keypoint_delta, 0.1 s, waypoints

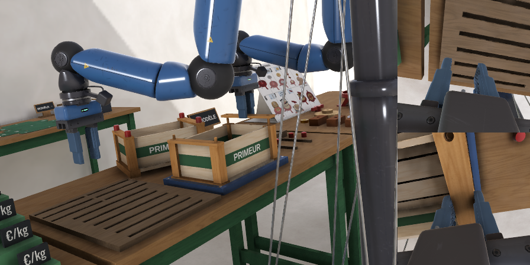R 125 233 1416, 0 100 0, 68 0 74, 29. L -287 216 1000, 0 100 0, 68 0 74, 34. Base. Camera 383, -2 19 98, 99 13 0

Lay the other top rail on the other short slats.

R500506500520500521481500479 L501499499499501501499501501 B500500500
